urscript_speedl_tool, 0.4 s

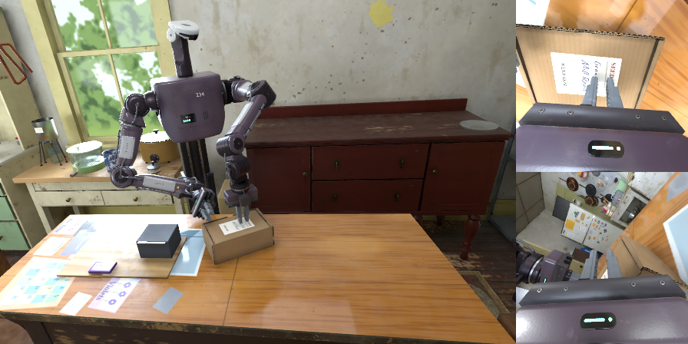R -216 610 961, 39 0 -92, -48 85 -21, 14. L -96 638 969, 0 100 0, 92 0 39, 14. Base. Camera 743, -3 42 91, 100 7 0

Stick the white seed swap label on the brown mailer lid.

speedl(in_tool([0.121, -0.011, -0.051, -0.01, 0.00, 0.01]), a=5) # right
rq_move(116) # right
speedl(in_tool([0.004, -0.067, 0.034, 0.00, 0.00, 0.00]), a=5) # left
rq_move(223) # left
set_base([0.000, 0.000, 0.000])
